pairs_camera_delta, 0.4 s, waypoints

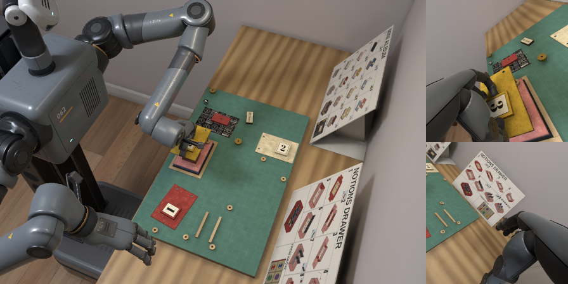R -200 232 944, -1 58 81, 99 11 -7, 96, tips 17 -13 122, 29 106 123, 6 107 125, -18 107 121. L -85 10 1362, 0 59 81, -19 79 -58, 24, tips 17 -19 108, 26 -74 108, 6 -45 63, -14 -43 56. Base. Camera 1205, 0 -59 -81

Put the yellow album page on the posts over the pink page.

R: position x=+0 y=+0 z=+0 thumb thumb_x=+0 thumb_y=+0 thumb_z=+0 | L: position x=+7 y=+8 z=+7 rotation rx=-0.5 ry=+0.0 rz=+0.0 grip=-15 thumb thumb_x=+1 thumb_y=-6 thumb_z=-1 index index_x=+0 index_y=+6 index_z=-2 middle middle_x=+0 middle_y=+0 middle_z=+0 ring ring_x=+0 ring_y=+0 ring_z=+0 | base forward=+0 left=+0 turn_left=+0.0
